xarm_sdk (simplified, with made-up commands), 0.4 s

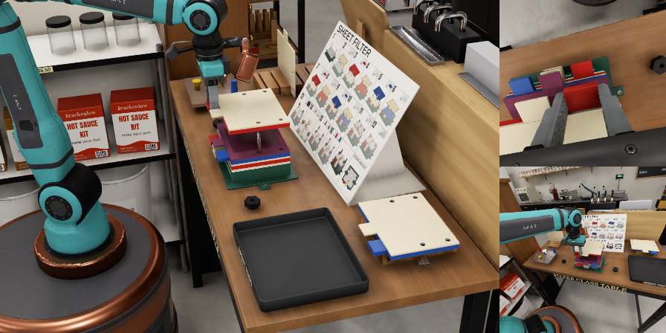R 407 -259 149, 0 0 -100, 18 98 0, 35. Camera -73 -1692 897, 31 79 -52, 92 -39 -4
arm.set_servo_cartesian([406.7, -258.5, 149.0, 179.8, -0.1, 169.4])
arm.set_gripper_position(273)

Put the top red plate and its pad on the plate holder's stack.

arm.set_servo_cartesian([406.3, -258.4, 168.9, 180.0, 0.1, 169.4])
arm.set_gripper_position(10)
